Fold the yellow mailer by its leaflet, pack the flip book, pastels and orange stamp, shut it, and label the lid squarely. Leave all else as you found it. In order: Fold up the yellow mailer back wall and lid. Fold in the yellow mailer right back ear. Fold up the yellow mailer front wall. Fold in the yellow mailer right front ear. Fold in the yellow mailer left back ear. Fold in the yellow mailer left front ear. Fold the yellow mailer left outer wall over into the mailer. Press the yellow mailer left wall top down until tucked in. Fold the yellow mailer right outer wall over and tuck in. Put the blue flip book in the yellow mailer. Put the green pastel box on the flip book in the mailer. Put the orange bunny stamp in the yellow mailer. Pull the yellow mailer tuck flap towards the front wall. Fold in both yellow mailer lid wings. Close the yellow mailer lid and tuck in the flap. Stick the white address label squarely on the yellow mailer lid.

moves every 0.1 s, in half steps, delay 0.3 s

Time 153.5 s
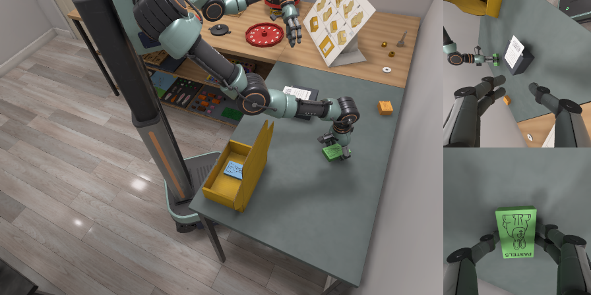C554 R590732404510599504467500595051t500466645i512534646m488534646e509644399 L561685515514567427488574566038t500528645i512473647m488473647e476647537

Rt500509499m500494499
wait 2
R497466501
R498436503498502499500
R501424520497508501500
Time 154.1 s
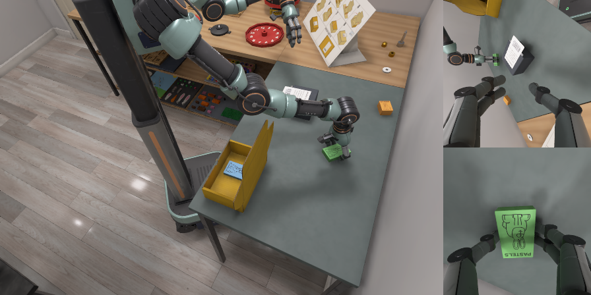C554 R590732404510599504467500595051t500465645i512533646m488533646e509644399 L561685515514567427488574566038t500528645i512473647m488473647e476647537

R505422541493514503500
R510420559492518505500
R508422565492522505500
R498426565493522503500
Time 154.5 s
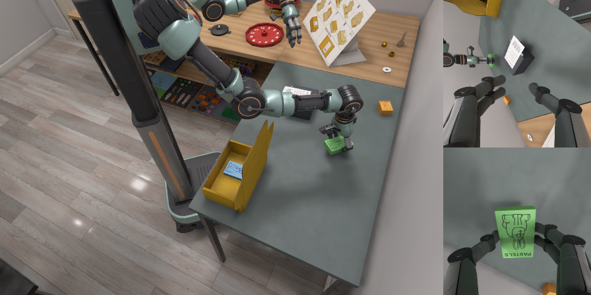C554 R590720407510600502471501596051t500465645i512533646m488533646e506647398 L561685515514567427488574566038t500528645i512473647m488473647e476647537

R482434557494520501500
R462446545498518499500
R441458533504516498500
R418470524508514495500
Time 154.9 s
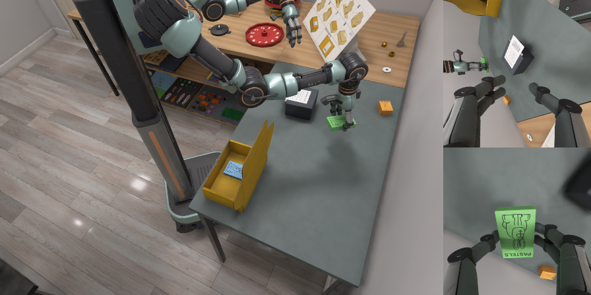C554 R591704420507600495486506599051t500465645i512533646m488533646e508646407 L561685515514567427488574566038t500528645i512473647m488473647e476647537

R405480518512512493500
R399486514514510493500
R395486511514510493500
R394486510513510491500
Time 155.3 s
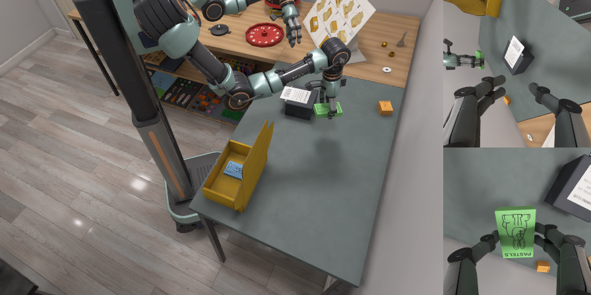C554 R577696427510599497498503600051t500465645i512533646m488533646e498652411 L561685515514567427488574566038t500528645i512473647m488473647e476647537

R394486510513510491500
R394486510514510493500
R395488509513510494500
R397490505512510493500
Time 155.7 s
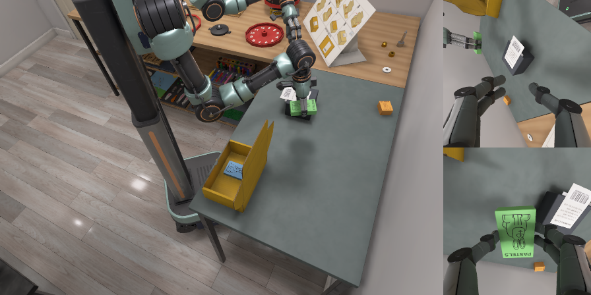C554 R555693429516598506506493600051t500465645i512533646m488533646e475660409 L561685515514567427488574566038t500528645i512473647m488473647e476647537

R401494499509510494500
R410500485507510497500
R420508470503512499500
R430518453500514504500
